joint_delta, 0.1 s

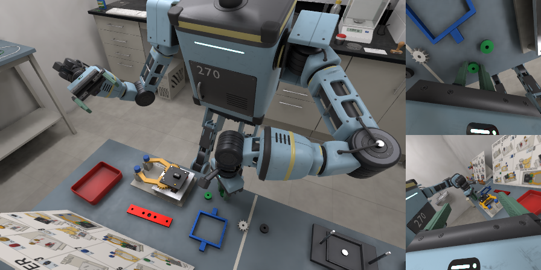R joints 30 22 30 114 -70 98 -23, 401 -288 231, 25 97 -7, 88 -26 -40, 110. L joints 88 42 -87 116 -109 87 38, 404 167 17, 0 0 -100, -59 -81 0, 25. Torso joints 467. Base. Camera 750 276 618, -63 -34 -70, -48 88 1

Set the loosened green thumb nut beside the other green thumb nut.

L500500500500501501500509 B500500500
